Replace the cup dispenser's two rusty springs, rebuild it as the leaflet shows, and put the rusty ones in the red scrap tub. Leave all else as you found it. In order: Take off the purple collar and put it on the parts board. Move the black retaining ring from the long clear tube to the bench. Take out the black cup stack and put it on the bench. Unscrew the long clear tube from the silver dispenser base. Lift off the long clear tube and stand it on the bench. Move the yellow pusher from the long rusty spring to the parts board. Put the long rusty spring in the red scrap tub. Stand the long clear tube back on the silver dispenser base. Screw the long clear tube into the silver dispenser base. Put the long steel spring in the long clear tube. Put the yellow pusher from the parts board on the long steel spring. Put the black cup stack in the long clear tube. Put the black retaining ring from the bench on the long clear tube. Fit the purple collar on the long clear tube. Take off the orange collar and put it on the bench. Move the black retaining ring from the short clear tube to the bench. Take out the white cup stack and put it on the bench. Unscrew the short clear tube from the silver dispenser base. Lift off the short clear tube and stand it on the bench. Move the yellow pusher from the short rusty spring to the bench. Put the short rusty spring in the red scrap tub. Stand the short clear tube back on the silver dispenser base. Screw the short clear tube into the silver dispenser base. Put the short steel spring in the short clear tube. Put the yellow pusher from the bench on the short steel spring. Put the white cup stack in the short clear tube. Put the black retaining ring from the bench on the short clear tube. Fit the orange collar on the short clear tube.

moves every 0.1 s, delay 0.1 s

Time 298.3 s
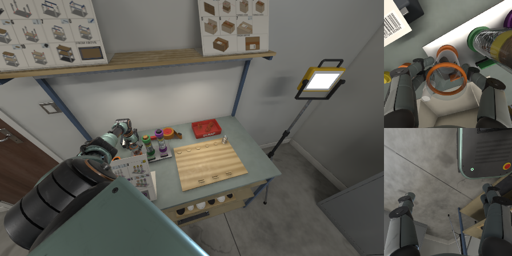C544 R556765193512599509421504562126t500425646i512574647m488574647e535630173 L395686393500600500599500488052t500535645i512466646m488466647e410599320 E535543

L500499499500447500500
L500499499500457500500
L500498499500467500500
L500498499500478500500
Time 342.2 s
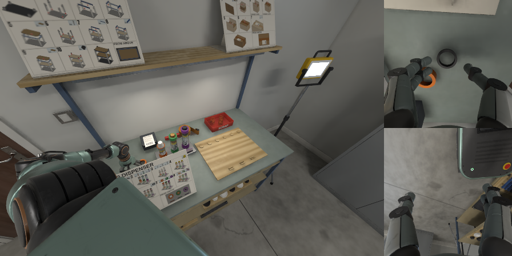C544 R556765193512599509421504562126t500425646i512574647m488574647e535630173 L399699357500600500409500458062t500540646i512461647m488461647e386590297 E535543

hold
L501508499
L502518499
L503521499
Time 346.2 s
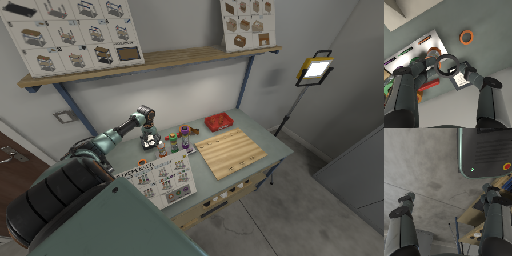C544 R556765193512599509421504562126t500425646i512574647m488574647e535630173 L434659388490600501401490508042t500530645i512470647m488470646e405600315 E535543

L519511510501503501500
L508512503
L500508499
hold
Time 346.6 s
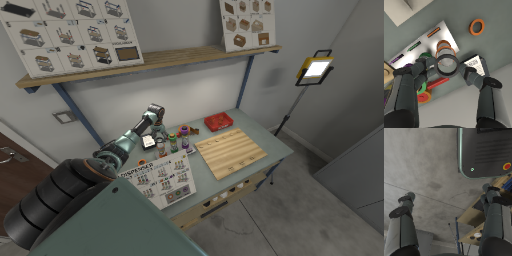C544 R556765193511599509421504562126t500425646i512574647m488574647e535630173 L442663393489599501401489513042t500530645i512470647m488470646e419607318 E535543

hold
hold
L500504498499500500500
L499509498498500500500
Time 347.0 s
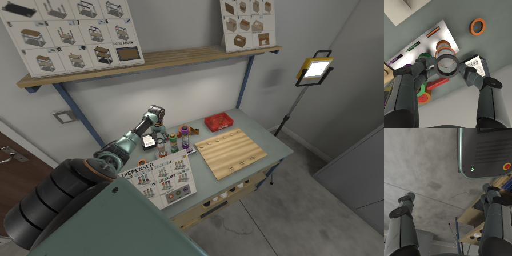C544 R556765193512599509421504562126t500425646i512574647m488574647e535630173 L443664393489599502401489513042t500530645i512470647m488470646e420608319 E535543

L499512499
L500512499
L500509499
L500507498
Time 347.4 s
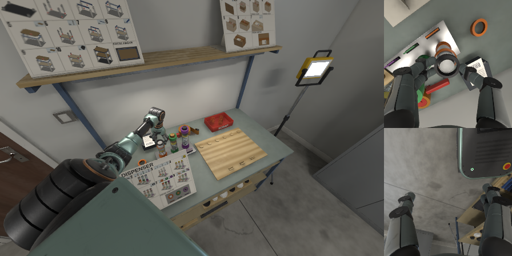C544 R556765193512599509421504562126t500425646i512574647m488574647e535630173 L442669393489599500401489513042t500530645i512470647m488470646e422609318 E535543

L500505499
L500503499
L502500499
L504499498
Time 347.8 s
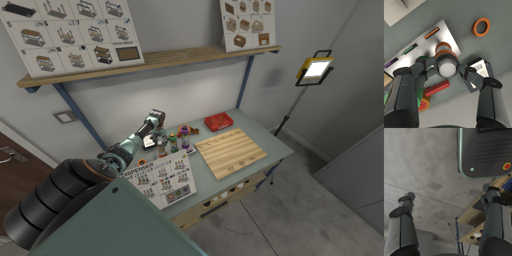C544 R556765193512599509421504562126t500425646i512574647m488574647e535630173 L442672393489599500401489513042t500530645i512470647m488470646e423610318 E535543

L504499498500500499500
L502499498
L501499498500500497500
L500500499499500495500
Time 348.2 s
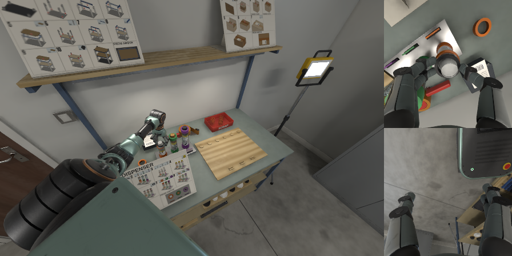C544 R556765193512599509421504562126t500425646i512574647m488574647e535630173 L443672393490599500401490513042t500530645i512471647m488471646e423610318 E535543

L500500499499500494500
L499500499500500494500
L499500499500500495500
L499500499500500497500
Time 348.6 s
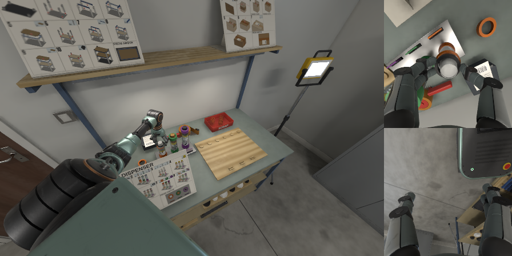C544 R556765193512599509421504562126t500425646i512574647m488574647e535630173 L443672393497600499401498513042t500530645i512471647m488471646e421609318 E535543

L499500498
L499499498500500499500
L500499499
hold
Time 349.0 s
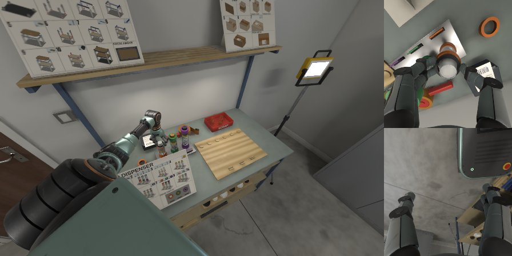C544 R556765193512599509421504562126t500425646i512574647m488574647e535630173 L442673393501600498401501513042t500530645i512471647m488471646e419608318 E535543

L500499499t500489498i500508498m500508499
L500499499500501500500t500496500i500503500m500503500
L500499499500502500500t500501500i500499500m500499500
L500499499500503500500t500502500i500498500m500498500
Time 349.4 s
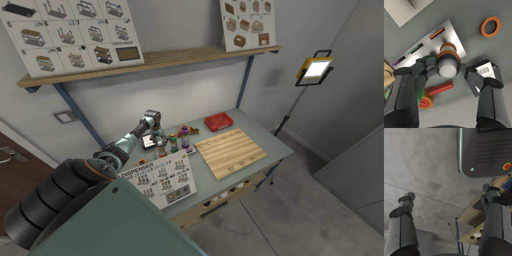C544 R556765193512599509421504562126t500425646i512574647m488574647e535630173 L442673393501600498401501513043t500531645i512471647m488470647e419608318 E535543

L500498498500503500500t500503500i500497500m500497500
L500491498t500504500i500496500m500496500
L500482498t500512500i500488500m500489500
L499473498t500519500i500481500m500481500
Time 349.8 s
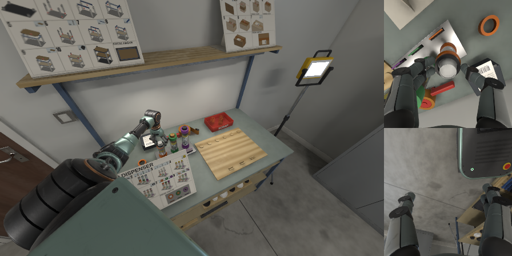C544 R556765193512599509421504562126t500425646i512574647m488574647e535630173 L442672393501600498401501517050t500534646i512467647m488467647e419608318 E535543

L498471495t500521500i500478500m500479500
L491477487
L483489478500499500500
L473507472500498500500
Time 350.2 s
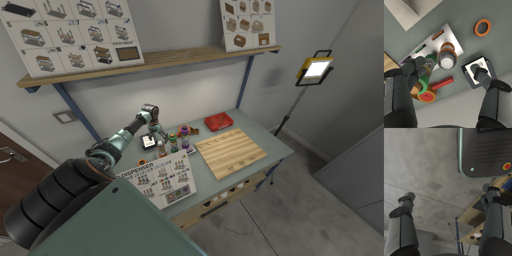C544 R556765193512599509421504562126t500425646i512574647m488574647e535630173 L440661391501600498401501517093t500556646i512446647m488446647e411603318 E535543

L467522472500498500500
L463534477m500499500
L464539484501499500500
L464544490
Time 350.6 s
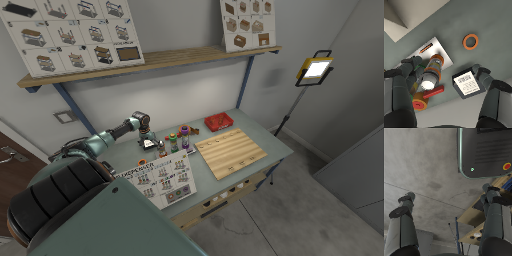C544 R556765193512599509421504562126t500425646i512574647m488574647e536630174 L428670381500600499401500515097t500558646i512443647m488444647e396594311 E535543

L467544494501499500500
L470541496
L473536496
L481525497
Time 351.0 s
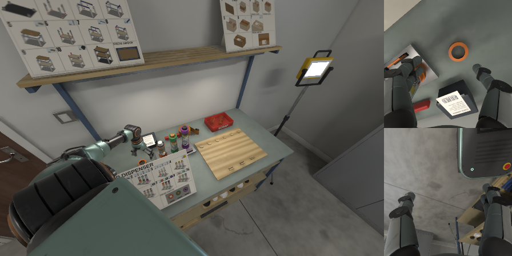C544 R556765193512599509421504562126t500425646i512574647m488574647e535630173 L412689378501600499401501513098t500558646i512443647m488443647e397600306 E535543

L487517497
L494506499
L499501499
hold
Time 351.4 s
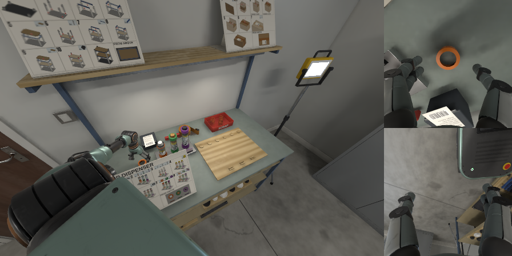C544 R556765193512599509421504562126t500425646i512574647m488574647e535630173 L406697377500600500401501513098t500558646i512443647m488443647e400604306 E535543

hold
L500509499t500496500i500503500m500504500
L500519498t500488500i500511500m500511500
L501523498500499501500i500511500m500511500
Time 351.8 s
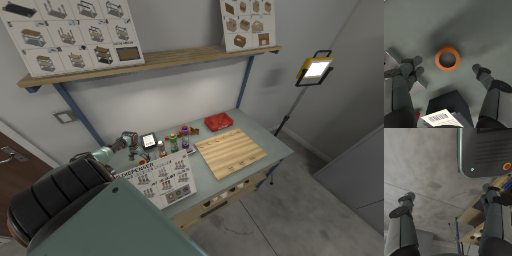C544 R556765193512599509421504562126t500425646i512574647m488574647e535630173 L406700377500600500401500513094t500556646i512444647m488445647e402605306 E535543

L501520499t500492500i500511500m500511500
L501513499t500496500i500511500m500512500
L500507499t500496500i500512500m500512500
L500502498t500495500i500512500m500512500
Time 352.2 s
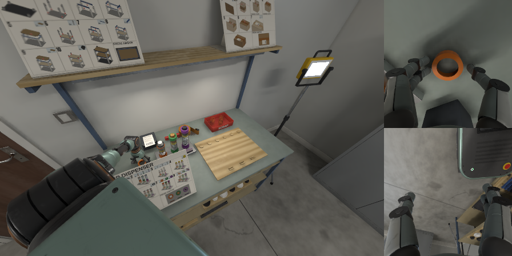C544 R556765193512599509421504562126t500425646i512574647m488574647e535630173 L406708377500600500401500513069t500546646i512459647m488460647e409610308 E535543

Lt500493500i500512500m500512500
Lt500489500i500505500m500505500
Lt500488500i500506500m500506500
Lt500496499i500504499m500505499
